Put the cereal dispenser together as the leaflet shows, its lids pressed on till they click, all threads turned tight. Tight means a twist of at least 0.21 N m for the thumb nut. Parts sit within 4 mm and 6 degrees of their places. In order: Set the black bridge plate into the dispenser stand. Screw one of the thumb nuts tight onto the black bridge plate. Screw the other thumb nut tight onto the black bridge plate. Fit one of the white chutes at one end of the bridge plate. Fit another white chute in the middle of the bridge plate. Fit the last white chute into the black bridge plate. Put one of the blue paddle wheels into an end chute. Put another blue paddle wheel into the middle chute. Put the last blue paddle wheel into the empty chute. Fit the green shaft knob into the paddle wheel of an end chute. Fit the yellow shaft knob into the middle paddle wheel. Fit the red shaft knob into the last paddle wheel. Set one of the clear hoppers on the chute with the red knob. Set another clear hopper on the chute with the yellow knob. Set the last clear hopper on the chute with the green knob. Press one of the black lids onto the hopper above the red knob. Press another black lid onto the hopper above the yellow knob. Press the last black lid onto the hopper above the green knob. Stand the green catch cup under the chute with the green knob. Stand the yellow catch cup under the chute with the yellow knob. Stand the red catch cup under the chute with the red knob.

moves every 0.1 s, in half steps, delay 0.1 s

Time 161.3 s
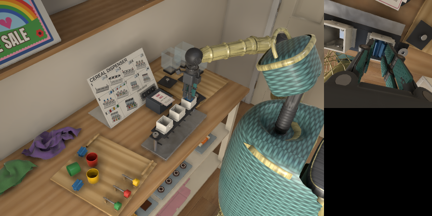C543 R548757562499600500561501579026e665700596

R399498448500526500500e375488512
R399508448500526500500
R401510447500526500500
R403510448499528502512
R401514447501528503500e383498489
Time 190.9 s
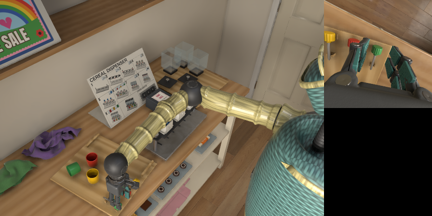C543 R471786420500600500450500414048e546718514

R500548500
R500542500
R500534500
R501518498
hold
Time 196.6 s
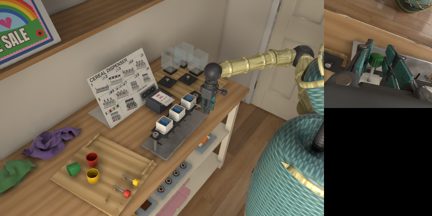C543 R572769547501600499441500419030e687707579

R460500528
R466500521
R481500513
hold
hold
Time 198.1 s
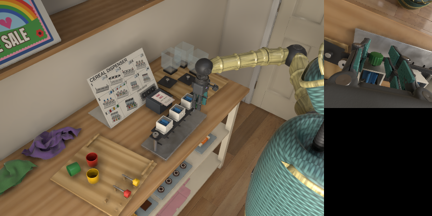C543 R563766553501600499441500419044e680707581

R457440440501498498500e438478506
R444458423e420482506
R439474414500498500500e406488502
R438484411500496500500e405486500
R437494409500496500504e398490496
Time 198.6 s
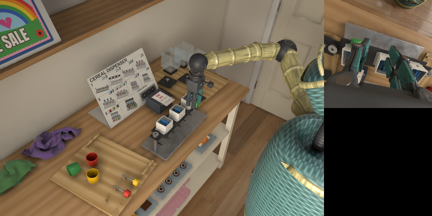C543 R551752538501600500442501418044e663701582

R437500409e398496492
R437506409499498502500
R438512411
R436514410499498502500
R436520410e397508474
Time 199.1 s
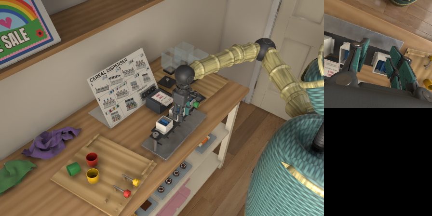C543 R534752514501600500444501417048e635699579

R438524411499496502500
R439528414
R441532415
R441536415500498500500e407522458
R442538416500496500500
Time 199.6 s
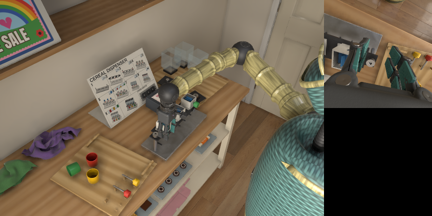C543 R517759490501600500446501416048e607700570

R442542417
R443544418499498502500
R445548419e422528446
R445550424501498503500
R445556424499496502500e428536442
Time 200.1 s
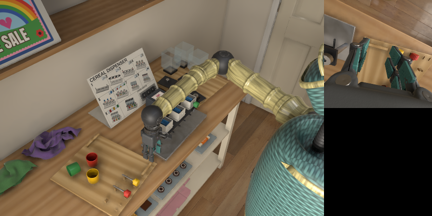C543 R502771468502600500448501415048e582706556

R448556427
R459548441499498502500
R472536460
R486518482
R495506496
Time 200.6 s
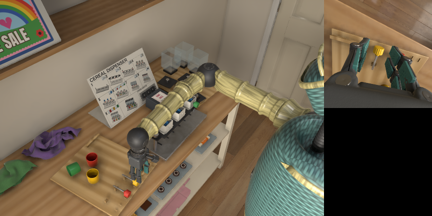C543 R489784451501600500450501414048e566713542

hold
hold
R501518503e502518501
R501538503
R502548501
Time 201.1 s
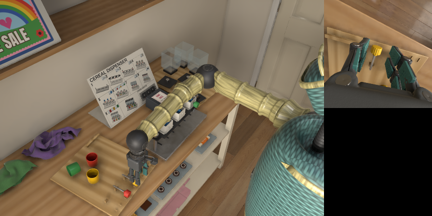C543 R489786450501600500450500414048e566715542

R500546500499498502500
R501540498
R502534501
R500520500
hold
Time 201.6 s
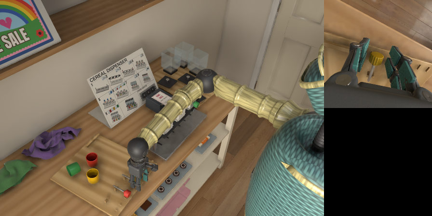C543 R489798450500600500451500413048e566721541

hold
R500498500502500501460
R500498500502500501460
R500500500500500500460
R500500500500502500490
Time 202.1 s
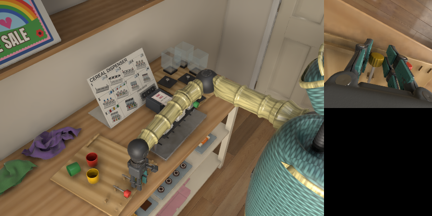C543 R489798450500600500451500413030e566721541

R500500500500502500490
R500500500500500500490
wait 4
R504476500e503494504
R514452502e511480514
R545450512500502500500e528476531
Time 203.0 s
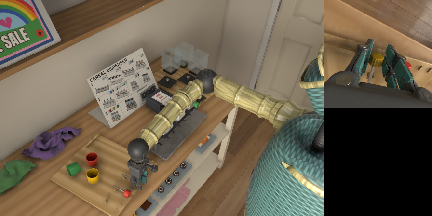C543 R489797450500600500450500413030e566721542

R577464525
R592474534500502500500
R592476539
R591476542499502497500e570484557
R590476549499504497500e576490555
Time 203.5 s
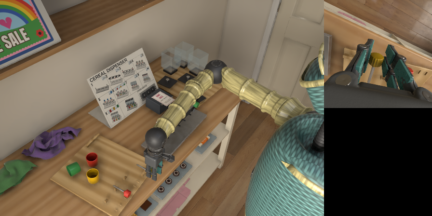C543 R508787457498600500449499414030e579714554

R587478554e584490557
R585478560501502498500e587484554
R580476564501504498500e593480552
R577480567e598488550
R572478572501502498500
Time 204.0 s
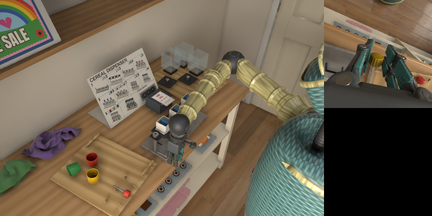C543 R532781472499600500446499416030e603710569

R568478576501502498500
R564478581501504498500e616488539
R559478585e616490530
R554480587501502498500e618492527
R546480590501504498500e615494519
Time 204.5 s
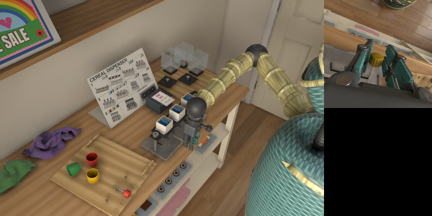C543 R550774493499600500444500417030e633707579

R539478596
R534482593501502498500
R521482578500502500500
R511490556
R503494530
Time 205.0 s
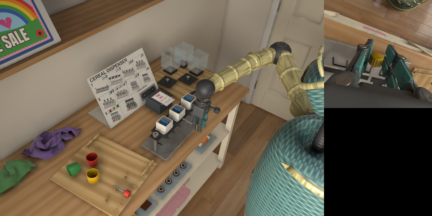C543 R560769517499600499442499419030e661705582

hold
hold
hold
R500500500
hold
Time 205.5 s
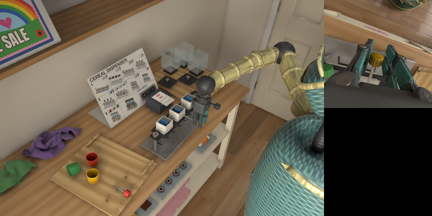C543 R560769520499600500442500419030e664704582

R495498502501502498500
R486498507
R475498515499502497500
R470498521
R464498525
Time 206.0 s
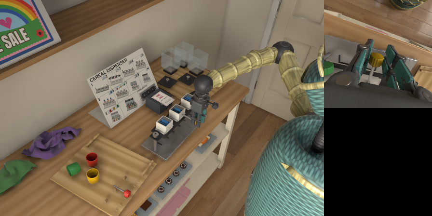C543 R558769522501600500441500419030e662704582

R461500526
R461500526
R464500525e480502500
R474500519e485504499
Re494504499
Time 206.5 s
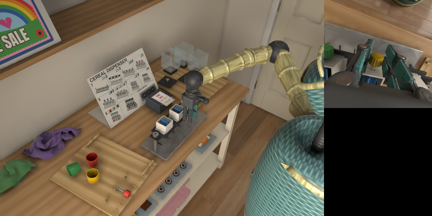C543 R548769530501600499441500419030e656703582

hold
R499500497
hold
R499500497500500500514
hold
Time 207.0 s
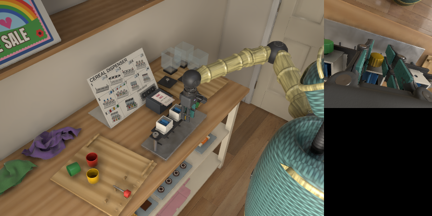C543 R546769531501600500441500419030e655704582

hold
R500500500
R500484500
R500454500
R489438481500498500500
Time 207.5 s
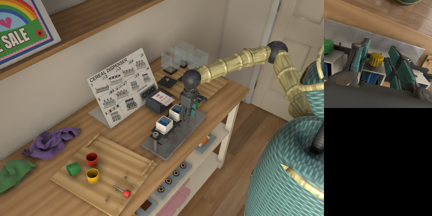C543 R546768531501600500441500419044e655703582

R468444450
R449460425501496498500e417476490
R439476414e399482484
R439488409500496500500e397488480
R441494410e400492477
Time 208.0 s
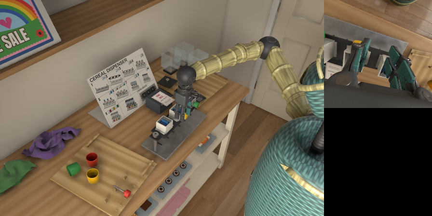C543 R537755517501600500443501418044e639696580

R439500409499496502504
R439506409500496500500
R439510409500496500500
R439516409499496502500e401508458
R441520410499496502500
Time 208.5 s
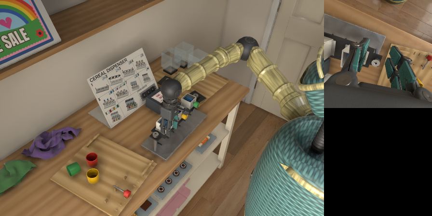C543 R520756493502600501445501416048e611693571

R442526411499496502500
R441530413499496502500
R441532413499496502500e412520443
R442536416499496502500e415524440
R443540418499496502500e423526442
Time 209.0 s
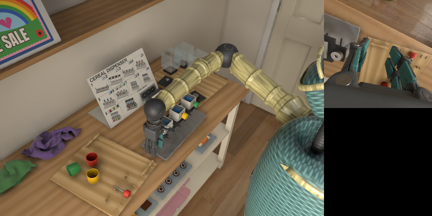C543 R504763469501600500449501414048e585696557

R445544419499496502500e427524439
R446548417e429530436
R445552419499496502500
R447556424
R454550434499496502500
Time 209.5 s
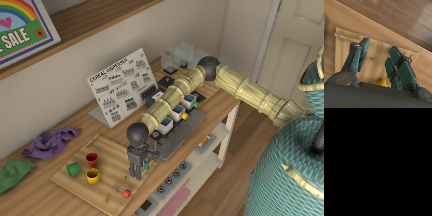C543 R488775447501600500452501412048e564704539

R465542448
R478528467
hold
R500502500
hold
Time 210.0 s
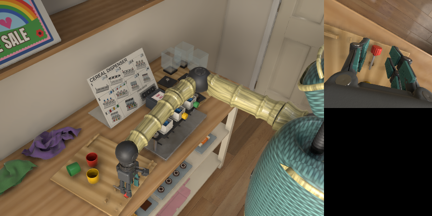C543 R480785435501600500453501412048e554709528

hold
R498520499500502500500
R498540499500506500500
R500548500
R499548502
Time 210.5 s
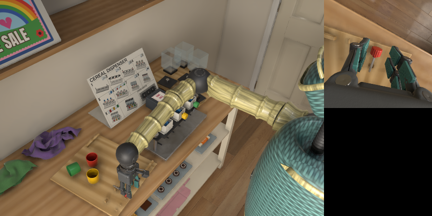C543 R480789435501600500452500413048e554711528

R500542500499502502500
R500534500
R502518501
R500506500
hold
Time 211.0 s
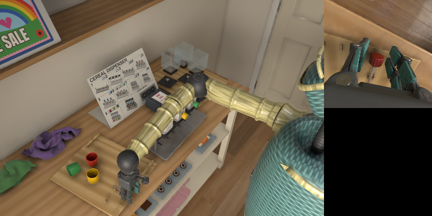C543 R480799435500600500450500413048e554716528

R500500500500500500460
R500498500500500500460
R500498500500500500460
R501500498500500500464
hold
hold
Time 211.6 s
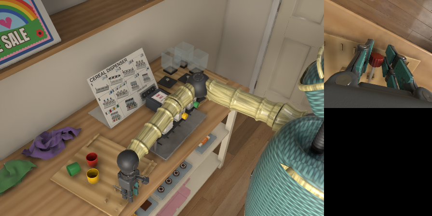C543 R480799435500600500450500413030e554716528

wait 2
R503472504
R512446508
R536438526
R564446543501502498500
R576452555500504500500
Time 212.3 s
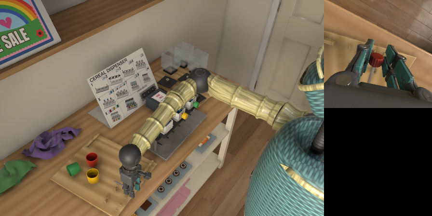C543 R484790438500600500450500413030e557710532

R577456556500504500500
R577458556501504498500
R577462558
R578464561501504498500e573480565
R577466563
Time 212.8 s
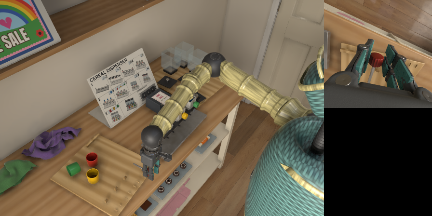C543 R504778453499600500447500415030e574700549

R576468564499504497500
R578472565
R574472568501504498500e590486553
R573474570e595488551
R572478573501504498500e602490550
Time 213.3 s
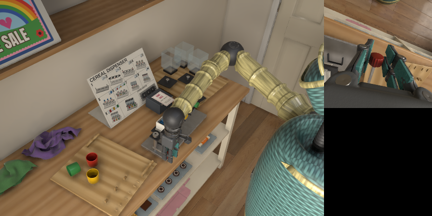C543 R525770470499600500445499417030e597696565

R570482577e605496545
R561492582501504498500e607500541
R551502584e603508535
R531514570501502498500
R513520552501502498500
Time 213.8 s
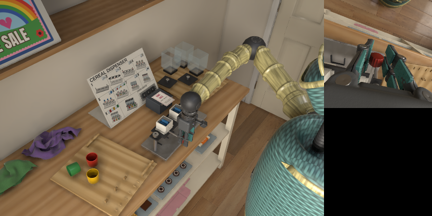C543 R542766491499600500442499418030e626695577

R502514528
hold
hold
hold
R489500506500502500500
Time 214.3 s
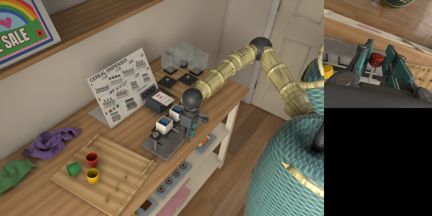C543 R544769498500600500441500419030e633697579

R479500512499502497500
R472498518499502497500
R466498521
R461500526
R460500528e489506499
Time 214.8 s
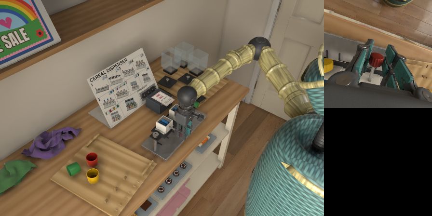C543 R539769502501600499440500420030e630696578

R463500527e488506497
R467500522e486504496
R481498513
hold
hold
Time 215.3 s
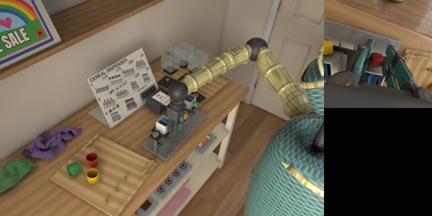C543 R530769508501600499440500420030e627697577

hold
hold
hold
R499500497500500500514
hold
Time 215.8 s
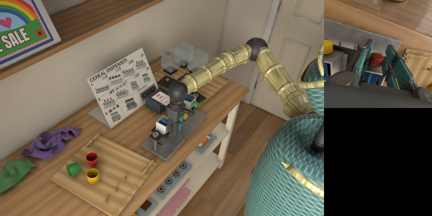C543 R530769508501600500440500420030e627697577

hold
R500500500
R500484500
R500456500
R501438498
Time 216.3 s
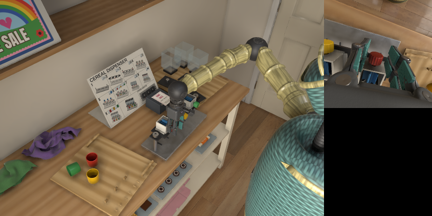C543 R530766508501600499440500420044e627697577

R501440498
R498456499
R498478499
R500496500
hold
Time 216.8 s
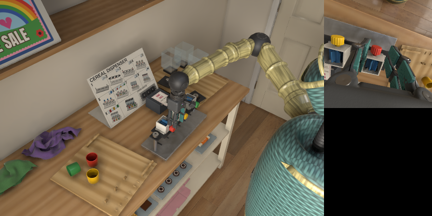C543 R530755508501600500440500420044e628690577

hold
B503500498
B514500491
B528500482
B540499474
B548499468
